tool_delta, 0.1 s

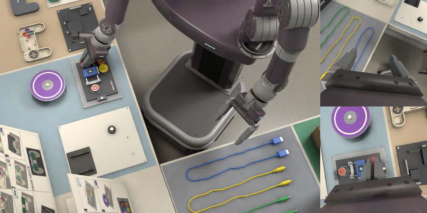R -202 1482 809, -46 88 -15, -31 0 95, 11. L 276 1416 540, -51 74 -43, -59 7 81, 94. Base. Camera 1521, 4 92 40, 100 -4 0

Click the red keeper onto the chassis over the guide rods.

R501500499500499500489 L501500500 B500500500
